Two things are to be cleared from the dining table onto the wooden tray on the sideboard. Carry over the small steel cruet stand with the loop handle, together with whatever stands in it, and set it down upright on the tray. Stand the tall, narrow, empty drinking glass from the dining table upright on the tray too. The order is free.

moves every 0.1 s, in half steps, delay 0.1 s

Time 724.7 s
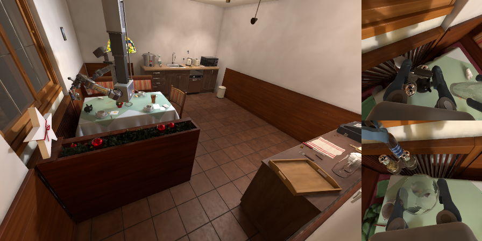C533 R204680688446568450432500573058e286615726 L187671653428566522528499596039e272635605

R506494488 L488494486
R502498496
hold
hold
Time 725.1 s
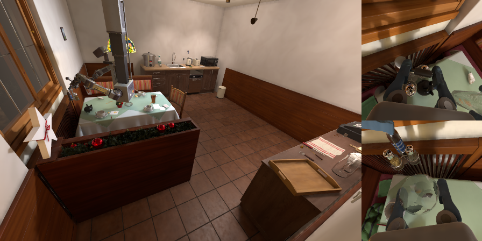C533 R205679686446568450432500573058e287614727 L184670650427566520526499597039e272635606

hold
hold
L498496500
hold
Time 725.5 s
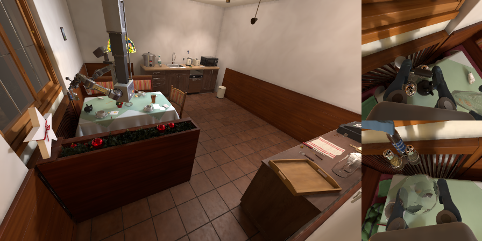C533 R205679686446568450431500573058e287615727 L184671650427566520526499597039e272635606

hold
hold
hold
R498490500e500490500 L498488500e502488504
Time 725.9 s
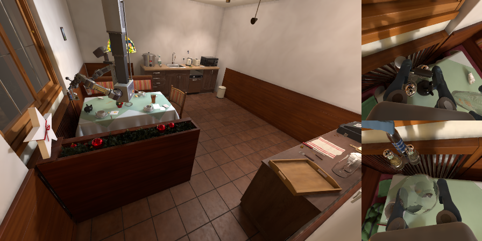C533 R205679686446568450431500573058e287615727 L184670650427566520526499597039e272635606

R498474500e500476500 L498472500e502472504
R498454500e502458502 L498452500e502456504
R500438500e504446502 L500438500e502444504
R500434500e504442502 L500434500e502440504
